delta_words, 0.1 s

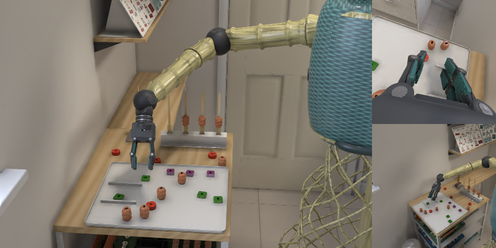R -158 902 1562, -3 79 -61, -100 1 6, 46. Base. Camera 1049, 0 43 90, 100 0 0

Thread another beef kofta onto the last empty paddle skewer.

R left 18 down 18 near 48 ccw 2 B500500500
